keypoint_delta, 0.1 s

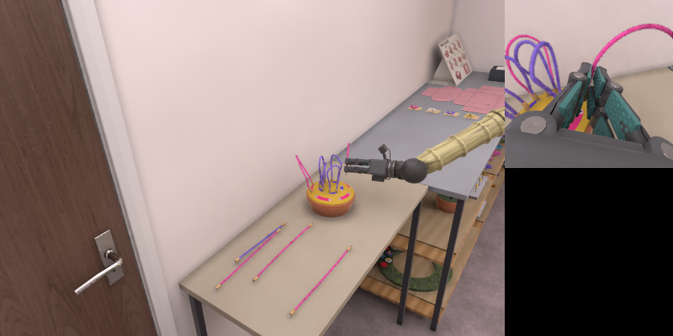R 316 711 1281, -79 16 59, 58 50 64, 7. Base. Camera 847, -4 48 88, 100 8 0

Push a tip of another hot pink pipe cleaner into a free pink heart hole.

R500500500504503504496496496 B500500500
